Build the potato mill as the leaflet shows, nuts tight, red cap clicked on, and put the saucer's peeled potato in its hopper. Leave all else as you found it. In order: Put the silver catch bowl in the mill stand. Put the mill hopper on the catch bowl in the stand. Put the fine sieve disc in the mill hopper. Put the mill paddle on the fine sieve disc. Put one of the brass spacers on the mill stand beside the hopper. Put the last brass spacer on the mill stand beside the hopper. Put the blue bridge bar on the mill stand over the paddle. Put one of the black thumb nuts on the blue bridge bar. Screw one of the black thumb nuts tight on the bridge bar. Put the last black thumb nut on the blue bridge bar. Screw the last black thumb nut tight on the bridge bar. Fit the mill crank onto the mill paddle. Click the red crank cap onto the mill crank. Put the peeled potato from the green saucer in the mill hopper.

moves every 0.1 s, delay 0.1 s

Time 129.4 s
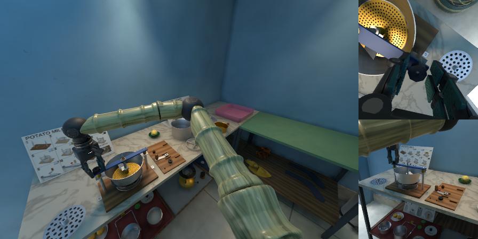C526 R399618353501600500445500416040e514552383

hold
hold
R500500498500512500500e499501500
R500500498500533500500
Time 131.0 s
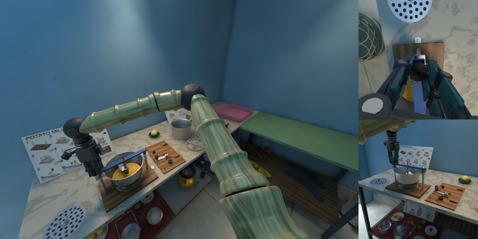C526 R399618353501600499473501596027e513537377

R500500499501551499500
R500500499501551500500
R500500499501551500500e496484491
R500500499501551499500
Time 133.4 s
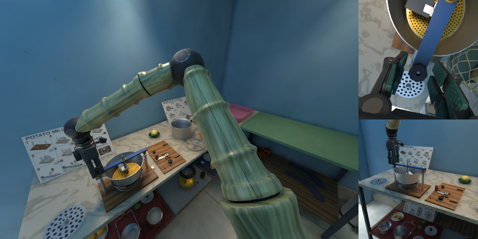C526 R398618353500600499571499430049e505506358

R501476500
R508470505500499500500
R519473512500497500500
R532481521500494500500
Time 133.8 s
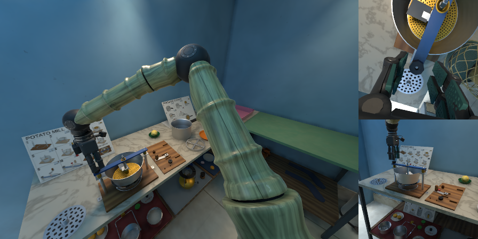C526 R401609355500600499572500431049e509503357

R543490530500490500500
R551497534500487499500
R553499536500486499500
R552501536500485499500
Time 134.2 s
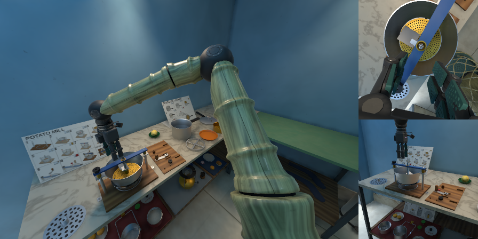C526 R421605368500600499583500444049e529503362

R552503536500485499500
R553506536500485499500
R553509535500485499500e552522510
R552512535500485499500
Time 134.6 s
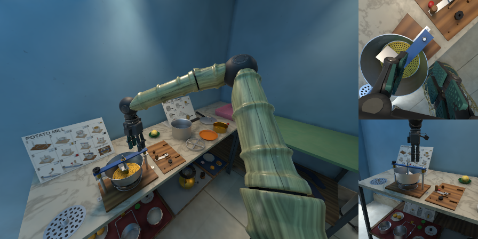C526 R444607384500600499593500464049e553509367

R550515535500485499500
R549520534500485499500
R548525533500484499500
R543533530500484500500
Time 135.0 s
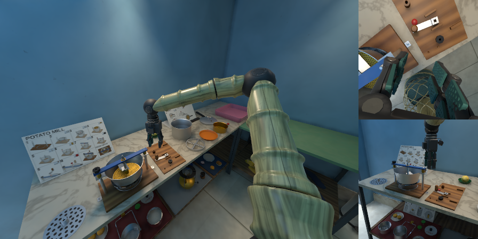C526 R466614399500600498599500487049e574520370

R537543526500484500500
R528549519501488499500
R519554513501493499500e507527509
R509547506
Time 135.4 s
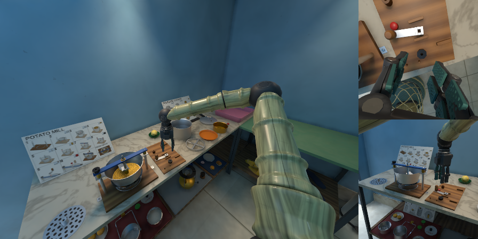C526 R481634409501600498600499507049e586533372

R504536502
R500519500501500500500
R499507499
hold
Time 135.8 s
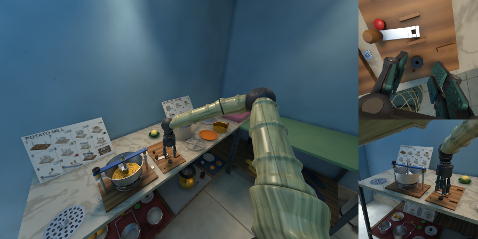C526 R483647410501600499600499509049e585540375

hold
hold
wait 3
R500511498500501501500
R500522496500502501500
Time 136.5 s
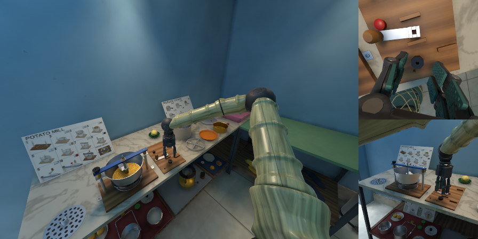C526 R483647410501600499600499509049e585540375

R500528497500502500500
R500527498500502500500
R500522498
R500514499
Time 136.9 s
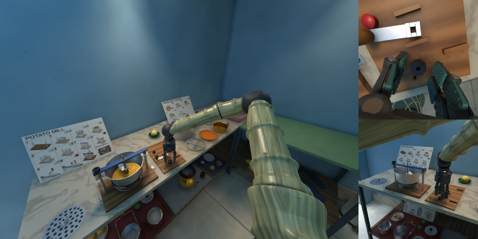C526 R483658409500600499600500506049e583544378

R499506499
R499501499
hold
hold
